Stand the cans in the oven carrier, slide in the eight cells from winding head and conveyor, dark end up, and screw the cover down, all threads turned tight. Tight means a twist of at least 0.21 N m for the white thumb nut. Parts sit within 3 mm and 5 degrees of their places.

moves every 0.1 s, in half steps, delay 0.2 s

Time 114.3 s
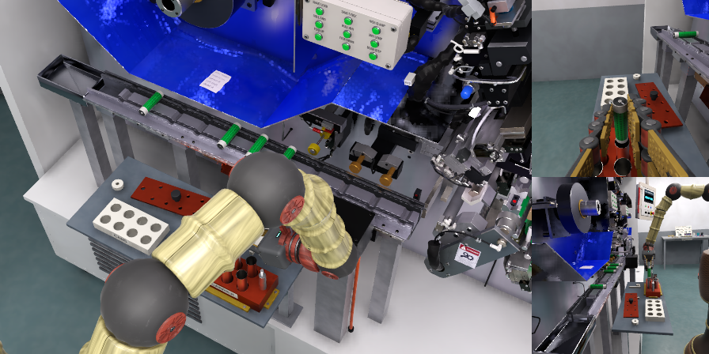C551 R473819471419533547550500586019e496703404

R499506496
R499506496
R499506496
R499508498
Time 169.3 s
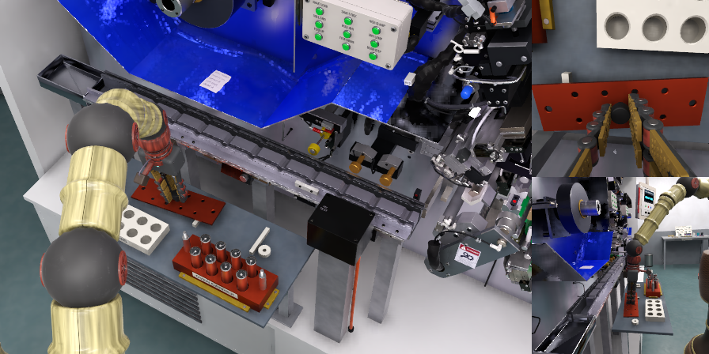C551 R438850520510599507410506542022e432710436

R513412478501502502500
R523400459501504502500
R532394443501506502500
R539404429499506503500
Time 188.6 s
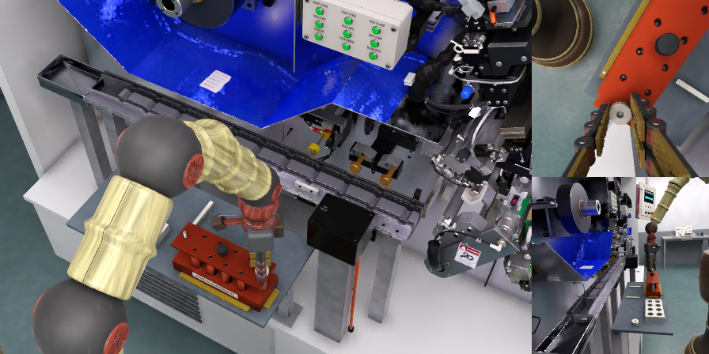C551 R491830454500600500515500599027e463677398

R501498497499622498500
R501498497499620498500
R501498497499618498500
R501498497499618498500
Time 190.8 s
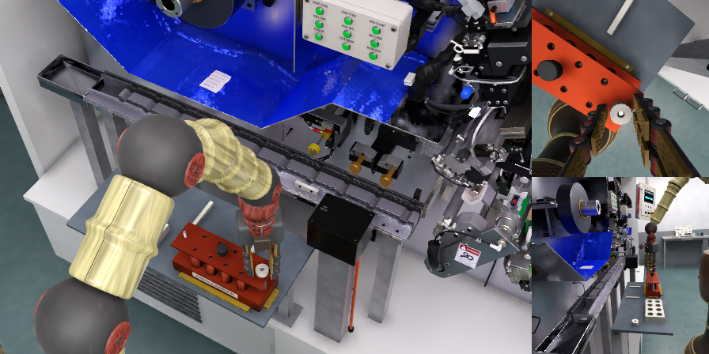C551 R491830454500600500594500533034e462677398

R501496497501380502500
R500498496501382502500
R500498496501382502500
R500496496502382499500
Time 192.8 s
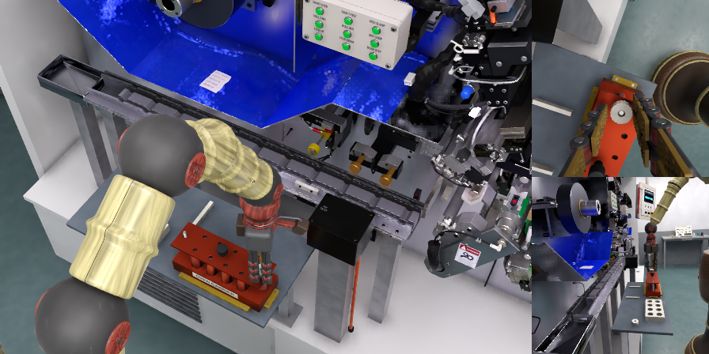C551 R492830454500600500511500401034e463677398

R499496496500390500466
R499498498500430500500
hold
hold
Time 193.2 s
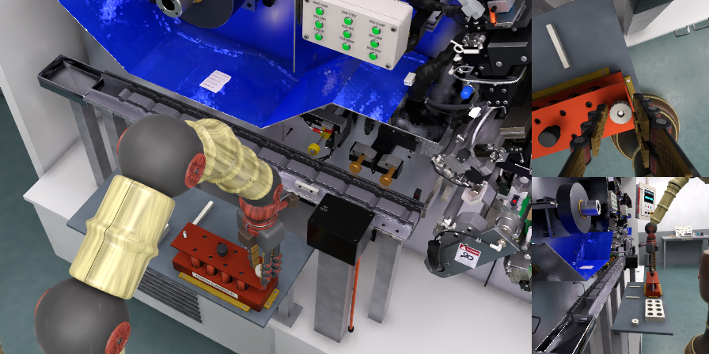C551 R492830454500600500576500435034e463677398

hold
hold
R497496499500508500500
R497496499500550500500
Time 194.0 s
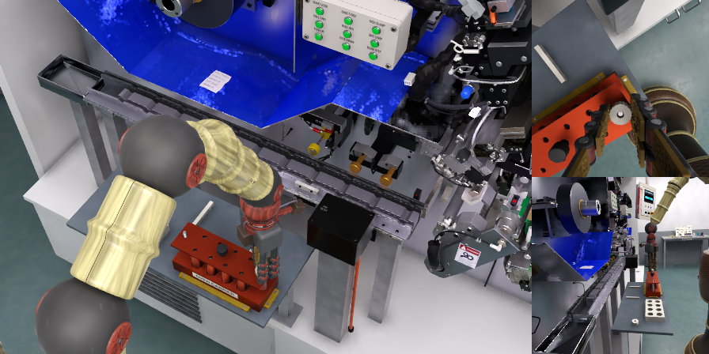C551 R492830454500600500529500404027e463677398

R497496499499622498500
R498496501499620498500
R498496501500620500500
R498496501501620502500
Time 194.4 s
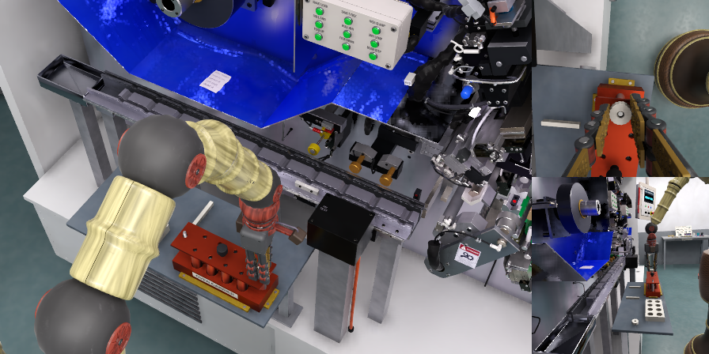C551 R492830454501600500443500418027e462677398

R500496500502622499500
R500496500502622499500
R500496500502620499500
R500496500502620499500
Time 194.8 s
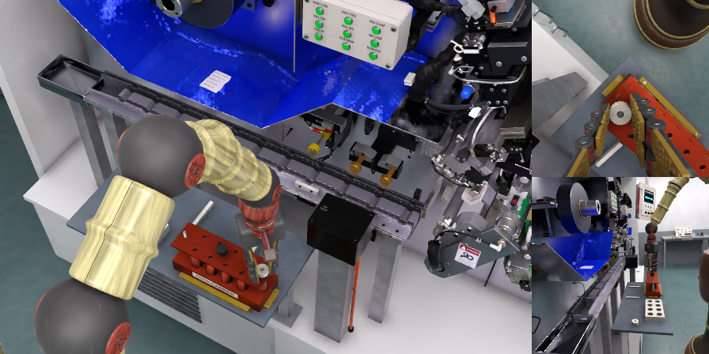C551 R492830454501600499400500493027e463677398

R500496500500622500500
R500496500500622500500
R500496500501620497500
R500496500501620497500
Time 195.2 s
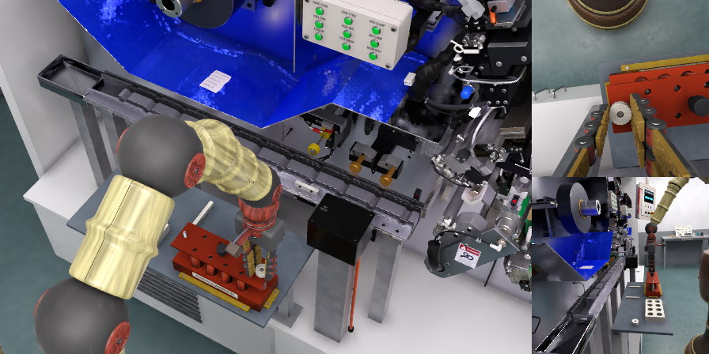C551 R491830454500600499433500574027e463677398

R502496499499620498500
R502496499499620498500
R502496499499620498500
R501496497499618498500
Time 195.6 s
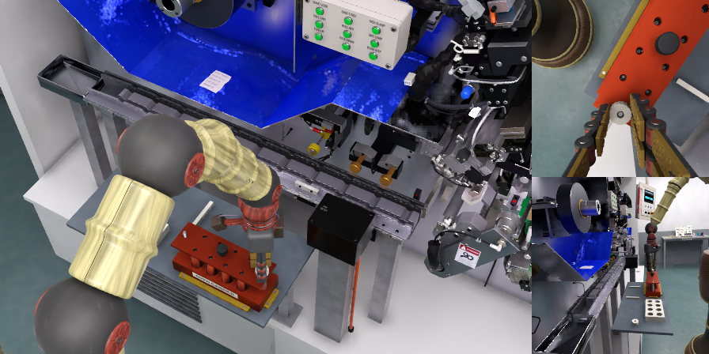C551 R491830454500600500516500599027e463677398

R501496497499618498500
R501496497499620498500
R501496497499620498500
R501496497499618498500
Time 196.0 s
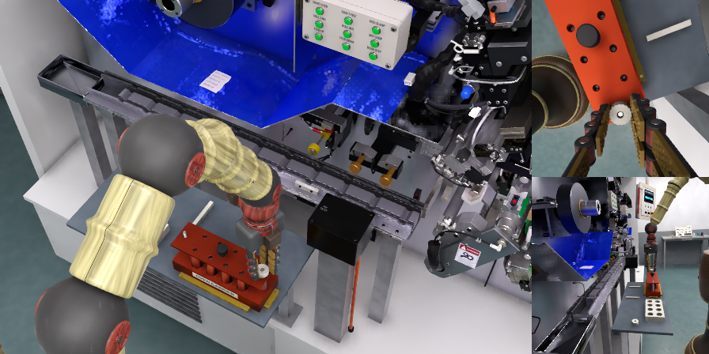C551 R491830454500600500587501549027e463677398

R499496498499610498500
R499496498499570498500
hold
hold
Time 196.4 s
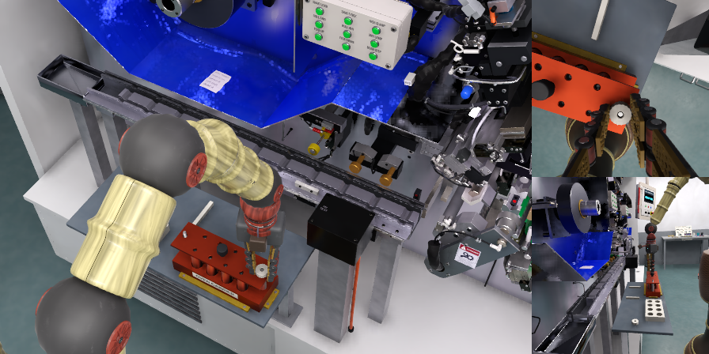C551 R492830454499600500597501477027e463677398

hold
R499496496500500500510
R499494496500500500507
hold
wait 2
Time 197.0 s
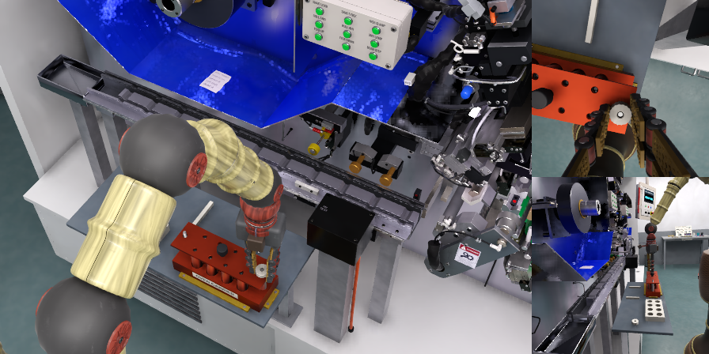C551 R492830454500600500597500475028e463677398

hold
R499498498500472500500
R499498498500426500500
R499498498500394500500
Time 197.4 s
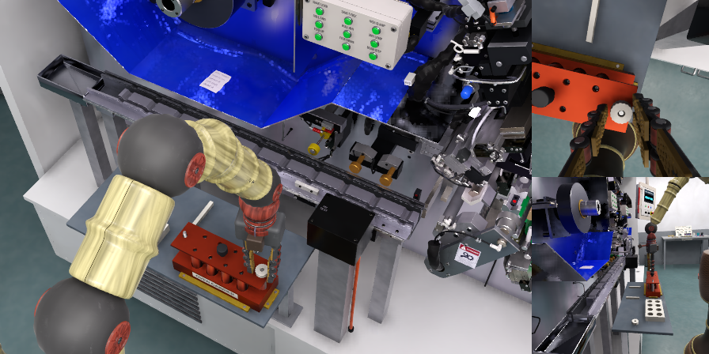C551 R492830454500600500598500478034e463677398

R499496496501382502500
R500496496501380502500
R500496496503382501500
R500496496503382501500
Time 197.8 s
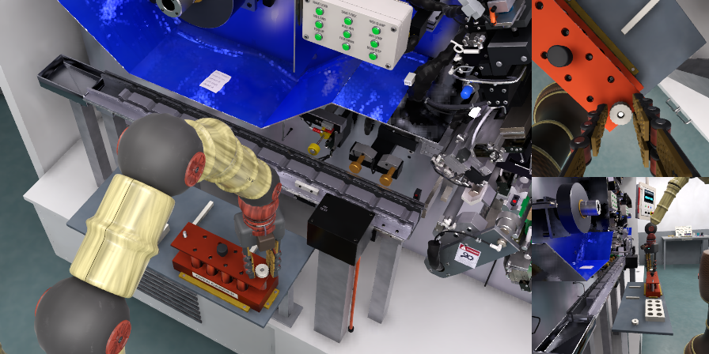C551 R491830454500600499584501554034e463677398

R500496496500382500500
R500498496500380500500
R499498498501380502500
R501496497501382502500
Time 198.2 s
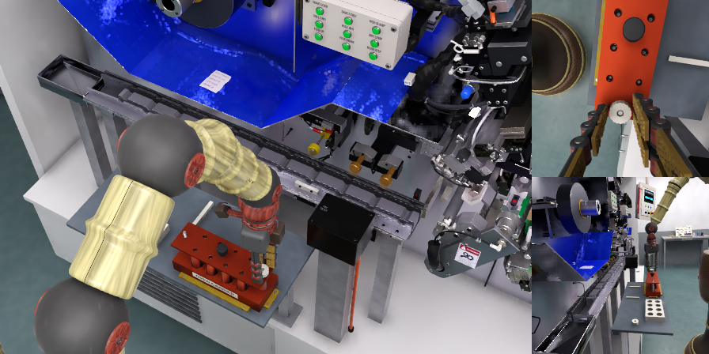C551 R492830454500600500511500599034e462677398

R501496497500382500500
R501496497500382500500
R501496497501382502500
R501496497501380502500
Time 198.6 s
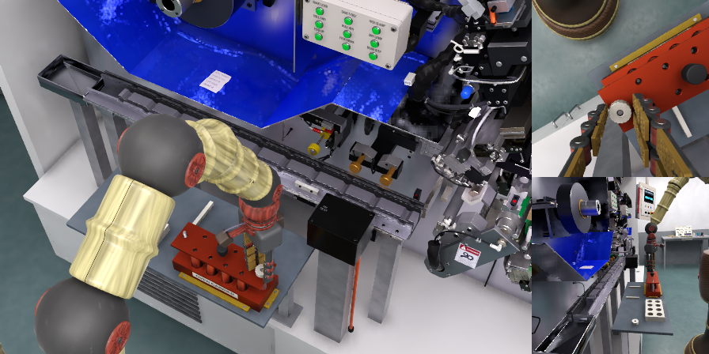C551 R492830454500600500429500571034e463677398

R501498497502380499500
R499498498502382499500
R499496498500382500500
R499496498501382502500
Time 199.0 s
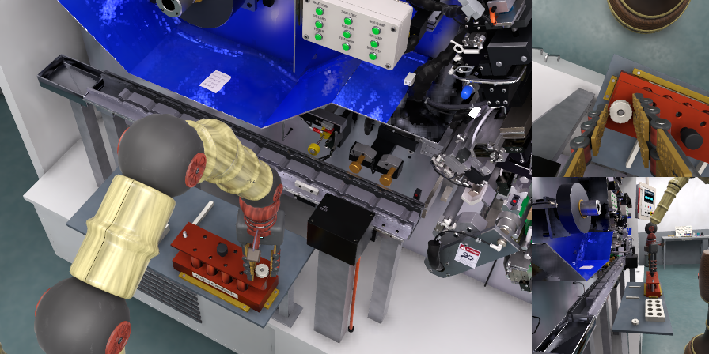C551 R492830454500600500401500489034e463677398

R499496498501382502500
R501496497500380500500
R502496499502380499500
R499498498503382501500
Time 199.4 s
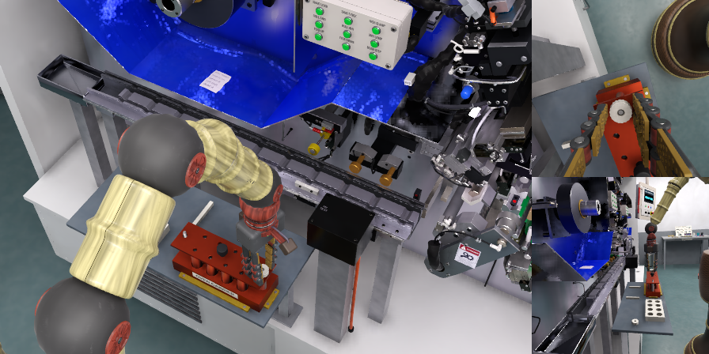C551 R492830454500600500447500415034e463677398

R499498498501382502500
R499496498500382500500
R499496498500380500500
R497496497500408500466
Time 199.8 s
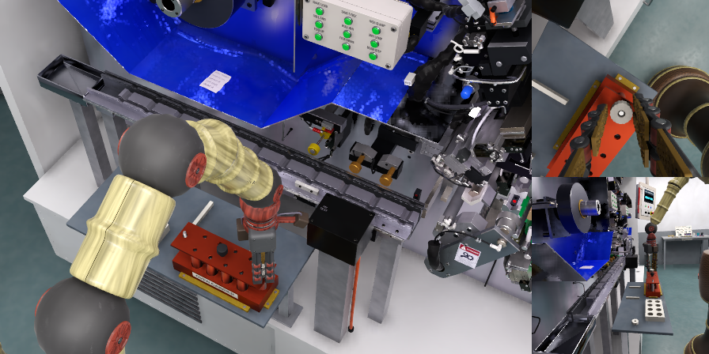C551 R492830454500600500533500406034e463677398

R499496496501456502500
hold
hold
hold
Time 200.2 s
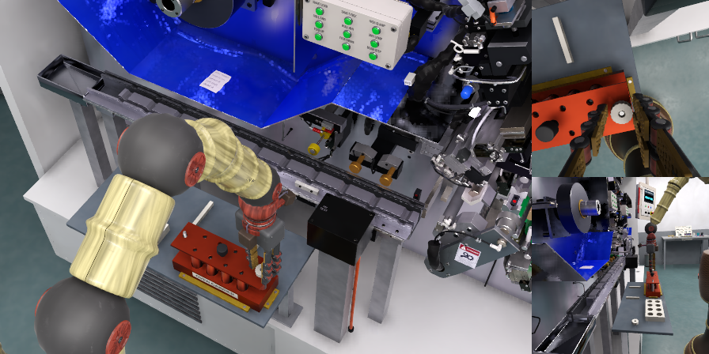C551 R492830454499600500577500436034e463677398

hold
hold
hold
R499498498502526499500
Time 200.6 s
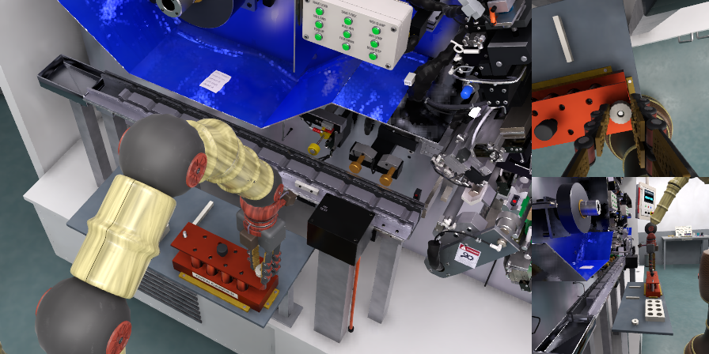C551 R492830454499600500576500435027e463677398

R499498498501574497500
R500498500499608498500
R500498500500618500500
R499498498500620500500
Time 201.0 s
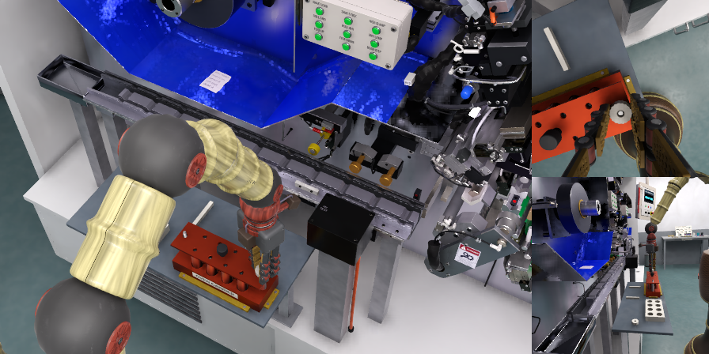C551 R492830454500600500549500413027e463677398

R499498498500620500500
R499498498500620500500
R499498498499620498500
R499498498499622498500
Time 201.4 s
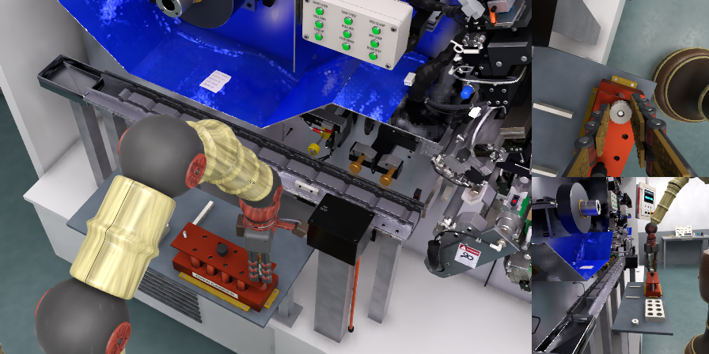C551 R492830454500600500463500407027e463677398

R499498498500620500500
R499498498500620500500
R499498498500620500500
R499498498502620499500
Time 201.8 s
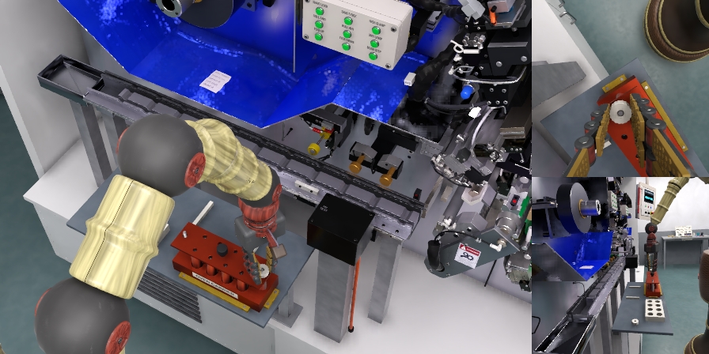C551 R492830454500600500404500471027e463677398

R499498498501620497500
R499498498499620498500
R499498498499620498500
R499498498499618498500
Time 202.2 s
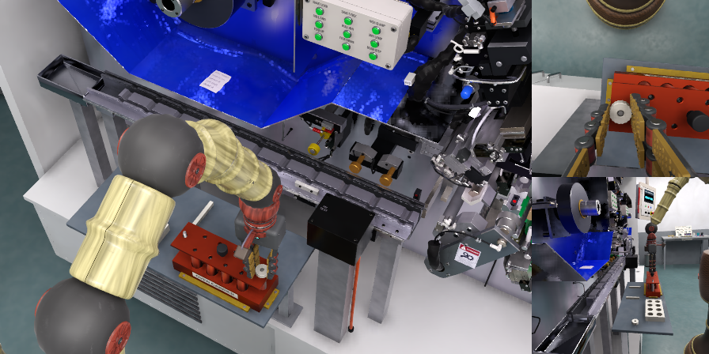C551 R492830454500600500418500557027e463677398

R499498498499618498500
R499498498499620498500
R499498498499620498500
R499498498499618498500
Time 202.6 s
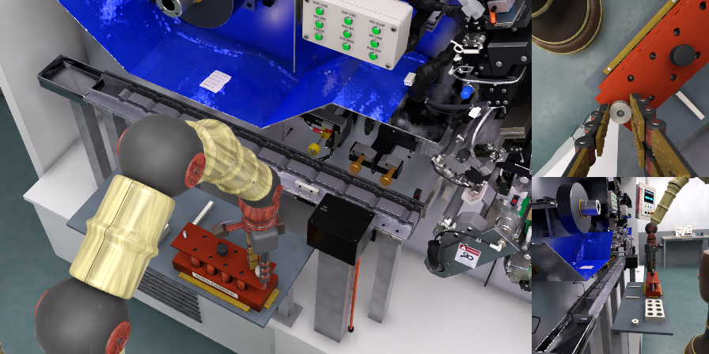C551 R492830454500600500494500600027e463677398

R499498498500618500500
R500498500500620500500
R500496496500464500500
hold
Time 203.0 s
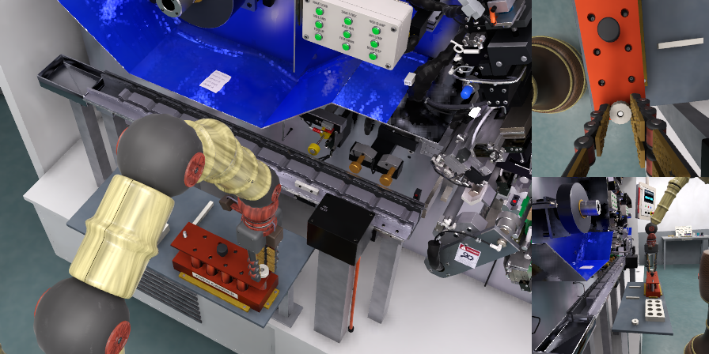C551 R491830454500600500573500568028e463677398

hold
hold
hold
R497496499503512501500
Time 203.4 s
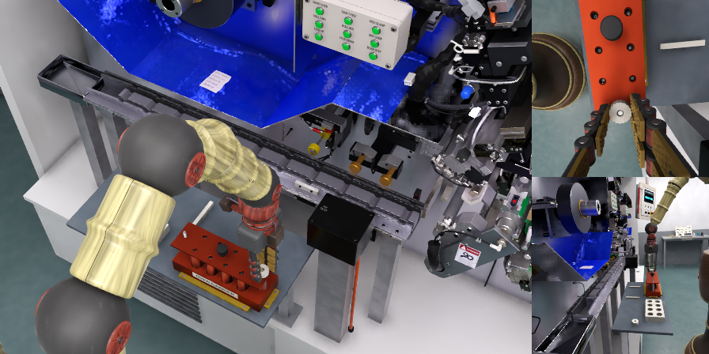C551 R492830454500600500553500585027e463677398

R497496499503524501500
R497496499502528499500
R497496499500528500500
R497496499501530502500
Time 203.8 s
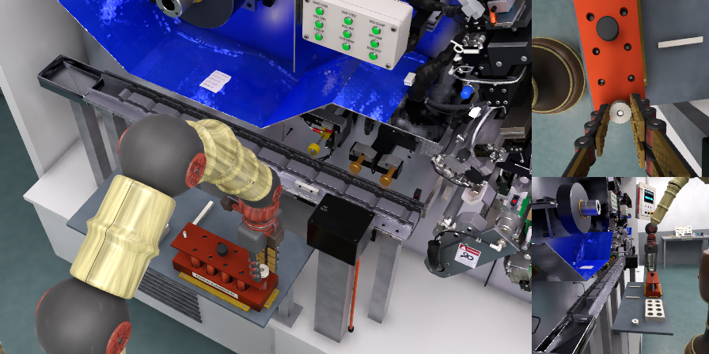C551 R492830454500600500561500579027e462677398

R497496499501528502500
R497496499500518500500
hold
hold
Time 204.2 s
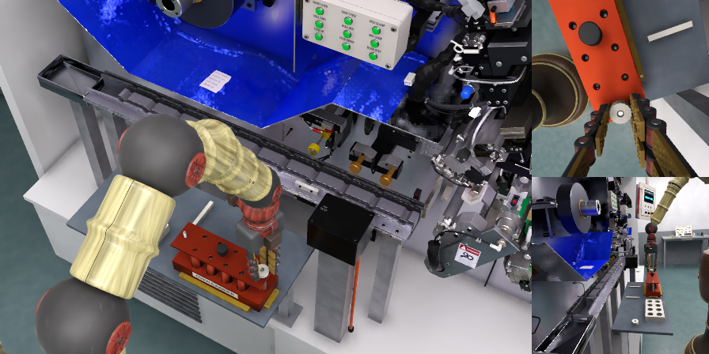C551 R491830454500600500575500567027e462677398

R497496499503510501500
R497496499503518501500
R499496498501522502500
R499496498498522501500
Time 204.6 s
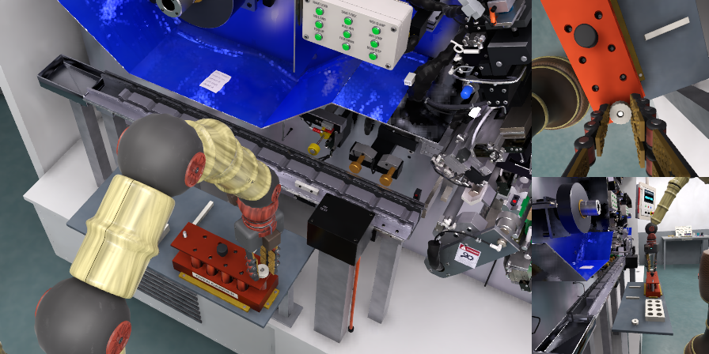C551 R491830454501600501578499563027e462677398

R500496500500520500500
R500496500502518499500
R500496500503514501500
hold
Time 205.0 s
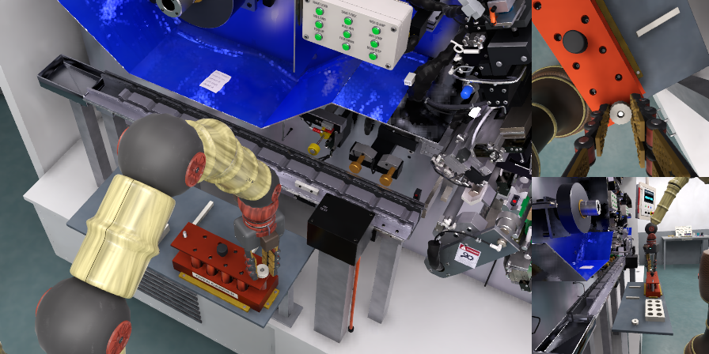C551 R491830454500600500586500552027e463677398

hold
R500494500500510500500
R500494500500518500500
R500494500500520500500
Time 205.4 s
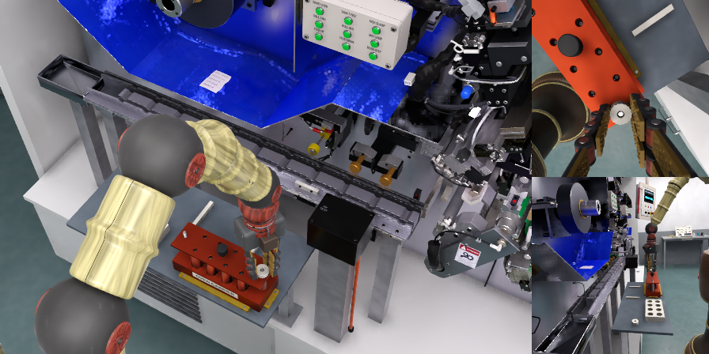C551 R491830454500600500588500548027e463677398

R500494500500520500500
R500494500502520499500
R500494500502520499500
hold
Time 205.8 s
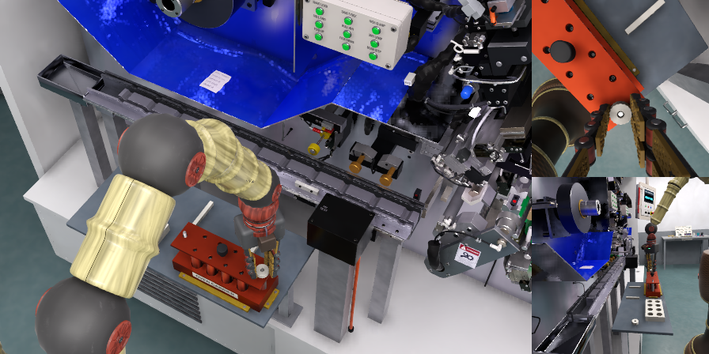C551 R491830454500600500593500536027e463677398

R499494498
hold
hold
R499494498500510500500
R499494498500518500500
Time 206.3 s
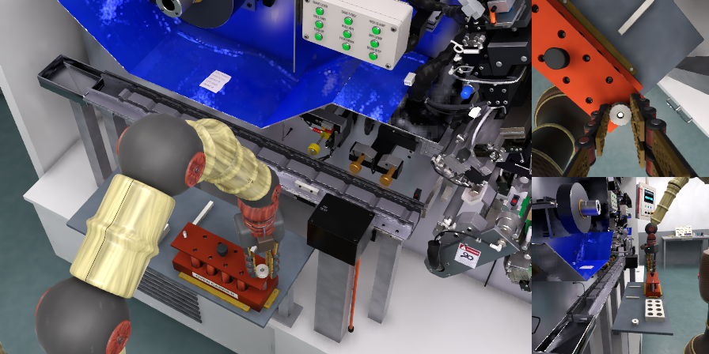C551 R492830455501600500595499530027e462677398

R499494498500522500500
R499494498501522502500
R499494498501522502500
R499494498500520500500
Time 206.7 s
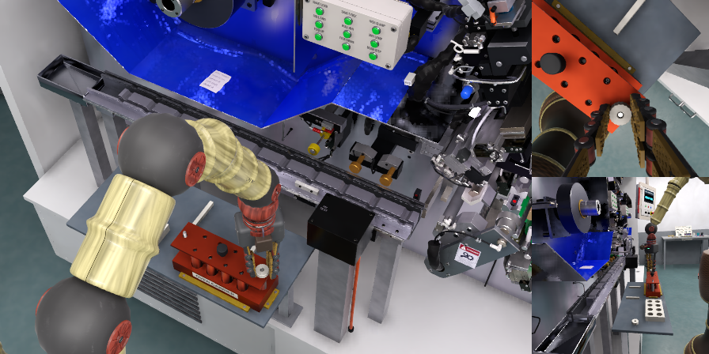C551 R492830455501600500598499519027e463677398

R499494496500512500500
hold
hold
R499494496500502500514
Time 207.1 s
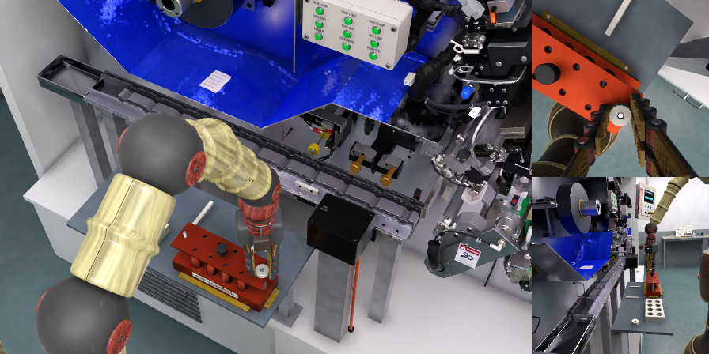C551 R492830455500600500600500509027e463677398

hold
hold
hold
hold
hold
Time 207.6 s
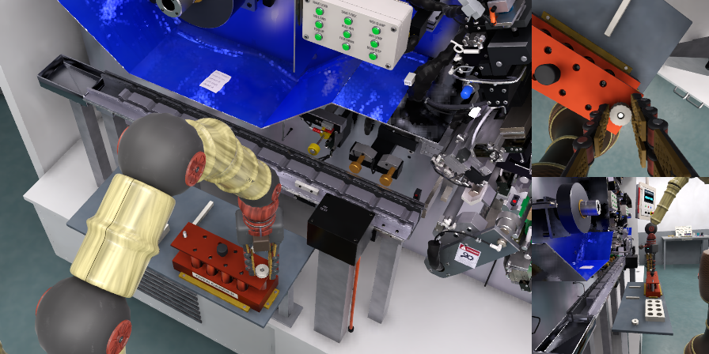C551 R491830455501600500600499508036e462677398

hold
hold
R496482500500498500500
R488454507500490500500
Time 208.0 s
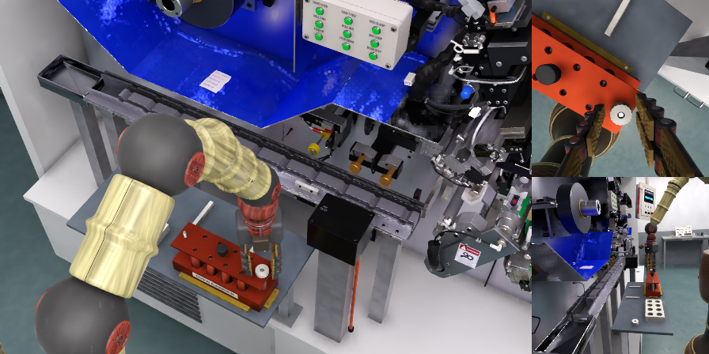C551 R491830455500600500600500508042e463677398

R466442528502472499500
R435452553500448500500
R413464570498432501500
R408468578501426502500
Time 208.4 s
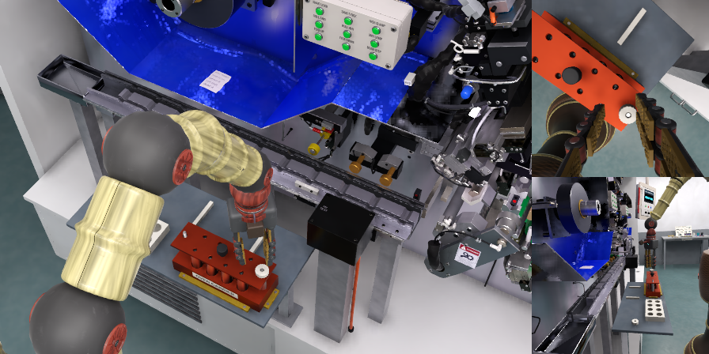C551 R484821461501600500596499529042e456673397

R410470577501426502500
R409472576501426502500
R409476576501424504500
R407486576501422504500
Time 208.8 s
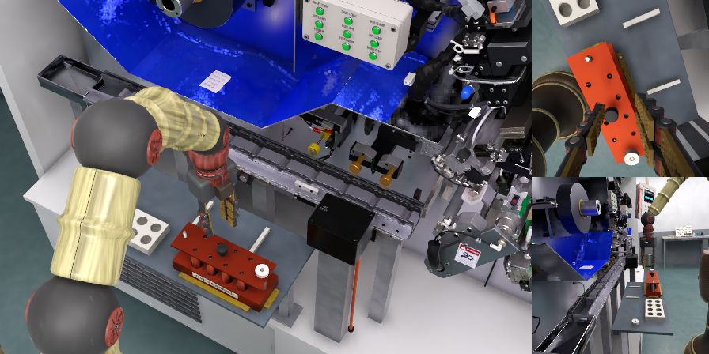C551 R464815479501600500566499575042e447674403

R406498579501422502500
R405510577501424502500
R407520576501426502500
R411530575501428504500
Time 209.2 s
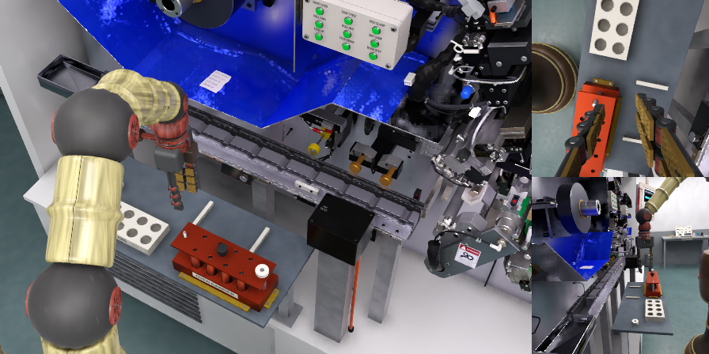C551 R443814496501600500513500599042e438680414

R412538572501430504500
R414546572503432501500
R416552571503432501500
R415554569503432503500
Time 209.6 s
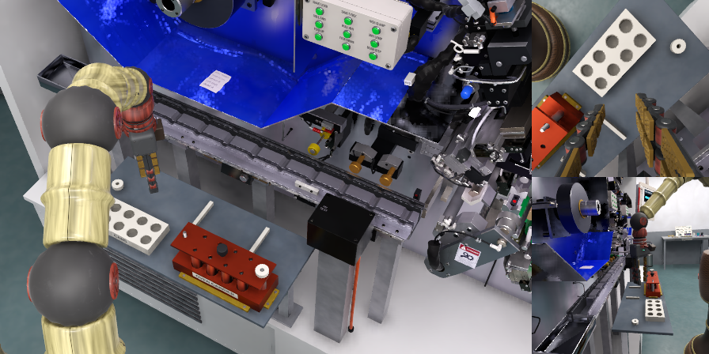C551 R423822513500600499461501592042e428693427

R417558568501430504500
R421560567503430503500
R438564551503446501500
R465562526503472501500
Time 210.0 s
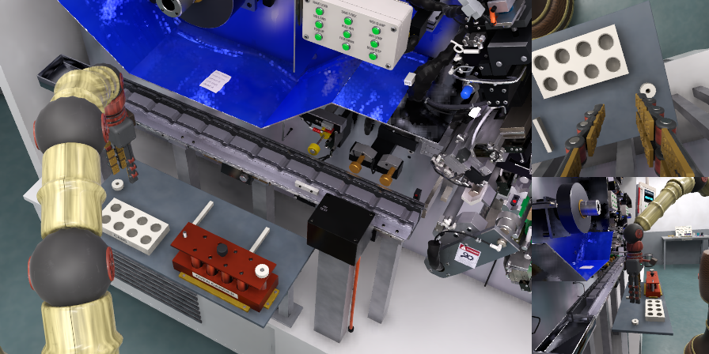C551 R405835528500600499420501560042e419712439

R488546509
R500518500
hold
hold
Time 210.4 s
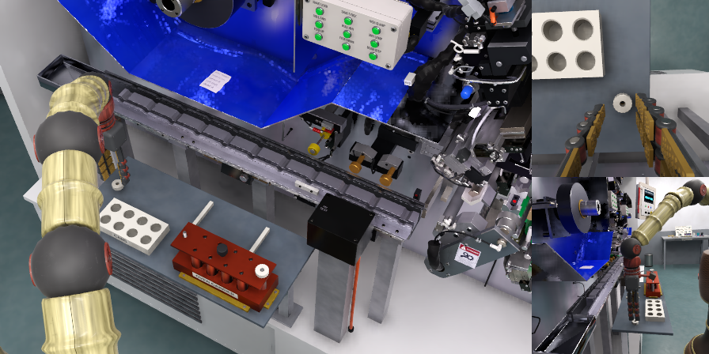C551 R400845533500600499413500550042e416721443

hold
hold
hold
R501498497
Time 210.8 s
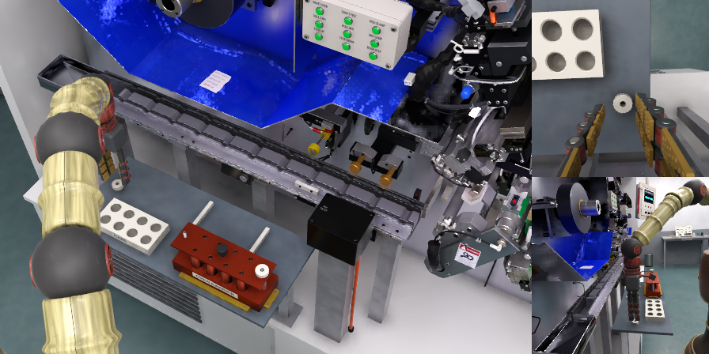C551 R400845532500600500413500550042e416721443

hold
hold
hold
R497512499
R496528500500500500460
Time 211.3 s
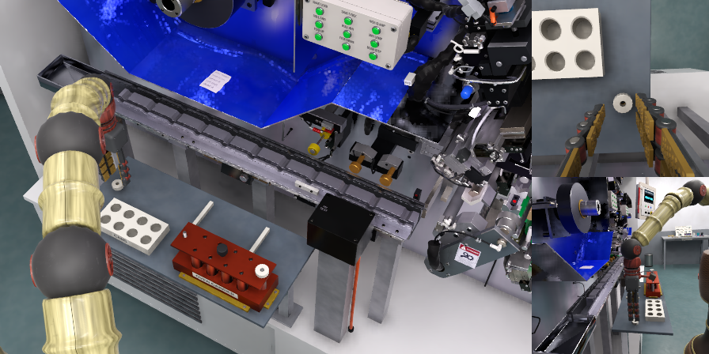C551 R400846532500600500413500550042e416722443

R496534500500500500460
R498526501502500499460
R500514496
hold
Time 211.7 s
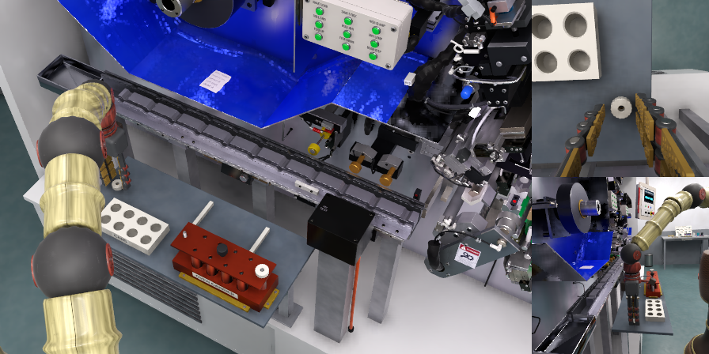C551 R400852533500600499414500550042e415727445

R499494496501500502464
hold
hold
R501496497
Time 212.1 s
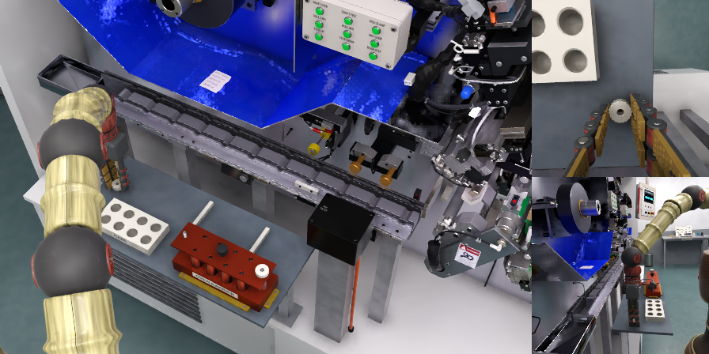C551 R400853533499600500414499550027e416727445

hold
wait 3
R500494496
hold
hold
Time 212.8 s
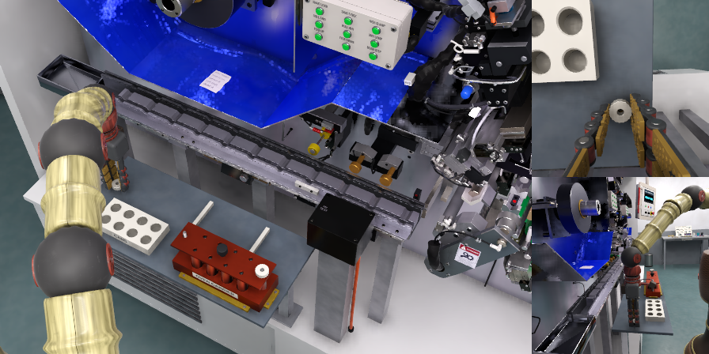C551 R400853533499600500413499550027e416727445

hold
R503466492
R510434486
R517402483
